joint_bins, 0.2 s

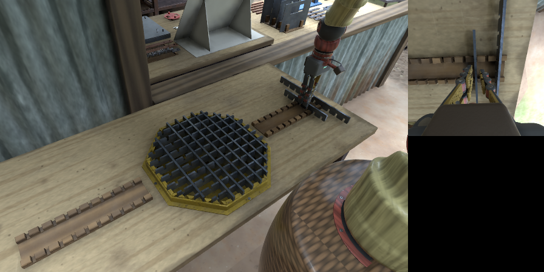R joints 39 48 20 77 0 35 -44, 547 -418 49, -1 0 -100, 9 -100 0, 18. Torso joints 382. Base. Camera 13 376 662, 61 -38 -69, -50 -86 3

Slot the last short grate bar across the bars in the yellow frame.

128 128 128 128 128 128 128 0 128 128 128 128
